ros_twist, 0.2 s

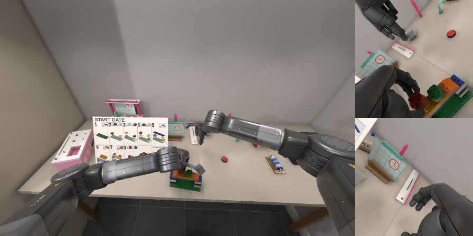R 559 -99 992, 0 0 -100, 100 8 0, 48, tips 15 15 124, 24 78 125, 6 78 125, -10 41 66, -22 40 59. L 416 -9 940, 0 0 -100, -94 33 0, 26, tips 15 -26 124, 24 -67 125, 6 -67 125, -10 -42 58, -21 -40 53. Base. Camera 81 3 1484, 80 3 -60, 3 -100 0

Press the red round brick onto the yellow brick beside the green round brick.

right_twist: {linear: {x: 0.000, y: 0.000, z: 0.000}, angular: {x: 0.00, y: 0.00, z: 0.00}}
right_gripper: {position: 0.048}
right_thumb: {thumb_x: 0.000, thumb_y: 0.000, thumb_z: 0.000}
right_index: {index_x: 0.000, index_y: 0.000, index_z: 0.000}
right_middle: {middle_x: 0.000, middle_y: 0.000, middle_z: 0.000}
right_ring: {ring_x: 0.000, ring_y: 0.000, ring_z: 0.000}
right_little: {little_x: 0.000, little_y: 0.000, little_z: 0.000}
left_twist: {linear: {x: -0.004, y: -0.008, z: -0.044}, angular: {x: 0.00, y: 0.00, z: 0.00}}
left_gripper: {position: 0.010}
left_thumb: {thumb_x: 0.009, thumb_y: -0.075, thumb_z: -0.027}
left_index: {index_x: -0.005, index_y: 0.038, index_z: -0.011}
left_middle: {middle_x: -0.002, middle_y: 0.033, middle_z: -0.015}
left_ring: {ring_x: 0.000, ring_y: 0.000, ring_z: 0.000}
left_little: {little_x: 0.000, little_y: 0.000, little_z: 0.000}
cmd_vel: {linear: {x: 0.000, y: 0.000}, angular: {z: 0.00}}
